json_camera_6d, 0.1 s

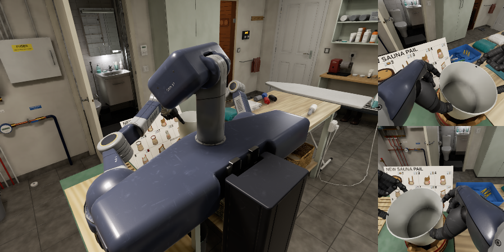R 74 -70 1165, -53 84 13, -42 -39 82, 49, tips 13 3 124, 14 90 126, 6 44 73, -10 41 64, -22 39 58. L -51 -41 1116, 57 59 57, 43 38 -82, 49, tips 13 -2 125, 14 -89 126, 7 -44 73, -10 -40 65, -21 -39 58. Base. Camera 1645, -4 -89 -45
{"right": {"position": [0.074, -0.070, 1.165], "rotation": [-0.740, -0.377, -0.558, -0.418, -0.393, 0.819], "gripper": 0.049, "thumb": [0.013, 0.003, 0.124], "index": [0.014, 0.090, 0.126], "middle": [0.006, 0.044, 0.073], "ring": [-0.010, 0.041, 0.064], "little": [-0.022, 0.039, 0.058]}, "left": {"position": [-0.051, -0.041, 1.116], "rotation": [0.705, -0.709, 0.035, 0.426, 0.383, -0.819], "gripper": 0.049, "thumb": [0.013, -0.002, 0.125], "index": [0.014, -0.089, 0.126], "middle": [0.007, -0.044, 0.073], "ring": [-0.010, -0.040, 0.065], "little": [-0.021, -0.039, 0.058]}, "base": [0.000, 0.000, 0.000]}

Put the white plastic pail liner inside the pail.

{"right": {"position": [0.074, -0.048, 1.174], "rotation": [-0.739, -0.377, -0.559, -0.419, -0.392, 0.819], "gripper": 0.047, "thumb": [0.015, 0.004, 0.124], "index": [0.016, 0.088, 0.126], "middle": [0.006, 0.044, 0.073], "ring": [-0.010, 0.041, 0.064], "little": [-0.022, 0.039, 0.058]}, "left": {"position": [-0.049, -0.021, 1.126], "rotation": [0.704, -0.710, 0.032, 0.424, 0.384, -0.820], "gripper": 0.048, "thumb": [0.015, -0.003, 0.125], "index": [0.015, -0.088, 0.126], "middle": [0.006, -0.043, 0.074], "ring": [-0.010, -0.040, 0.065], "little": [-0.021, -0.039, 0.058]}, "base": [0.000, 0.000, 0.000]}
